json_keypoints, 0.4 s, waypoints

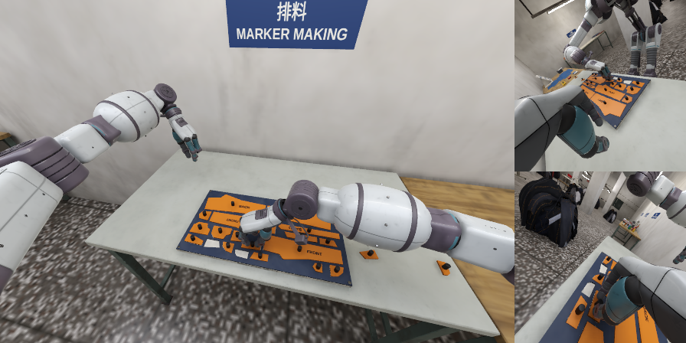R 524 94 41, -2 9 -100, -6 99 9, 3, tips 21 42 153, 24 76 155, 9 55 81. L 785 423 175, -4 -6 -100, 43 90 -7, 13, tips 21 -35 154, 23 -81 155, 9 -54 92. Base. Camera 220 17 603, 76 15 -63, 20 -98 0
{"right": {"points": [525.4, 83.7, 160.1, 524.3, 82.8, 39.5, 522.9, 105.4, 41.5], "thumb": [21.3, 42.1, 153.4], "index": [24.0, 75.8, 154.7], "middle": [9.0, 54.8, 81.1]}, "left": {"points": [789.9, 431.2, 294.3, 792.4, 438.2, 173.4, 778.5, 408.7, 175.8], "thumb": [21.0, -34.6, 153.5], "index": [23.3, -81.2, 154.9], "middle": [8.9, -54.2, 92.5]}, "base": [0.0, 0.0, 0.000]}

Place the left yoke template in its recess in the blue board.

{"right": {"points": [525.8, 81.3, 173.7, 525.1, 74.3, 52.7, 522.9, 109.1, 55.7], "thumb": [21.3, 32.8, 153.3], "index": [23.1, 81.5, 154.8], "middle": [9.0, 54.7, 90.1]}, "left": {"points": [789.7, 432.5, 293.8, 792.4, 438.6, 172.9, 778.3, 409.3, 175.5], "thumb": [21.0, -34.7, 153.5], "index": [23.2, -81.1, 154.9], "middle": [8.1, -54.3, 92.1]}, "base": [-0.8, -0.6, -0.001]}
